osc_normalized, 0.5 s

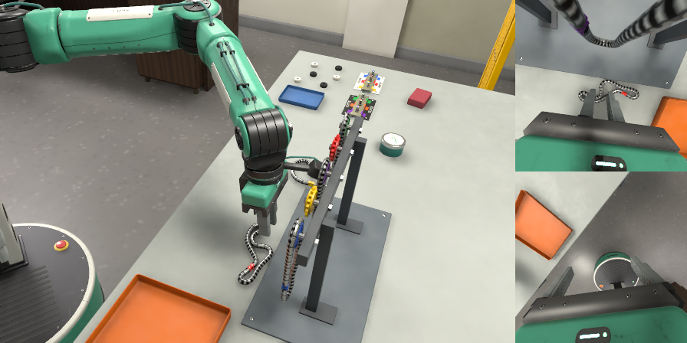R 625 83 224, 0 0 -100, 0 -100 0, 110. L 631 565 71, 8 7 -99, 60 -80 -1, 22. Camera 1124 217 704, -64 42 -64, 51 86 5

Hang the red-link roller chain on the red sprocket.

[0.000, 0.000, 0.000, 0.000, 0.000, 0.000, -1.00, -0.023, -0.011, -0.293, 0.000, 0.000, 0.000, 0.60]
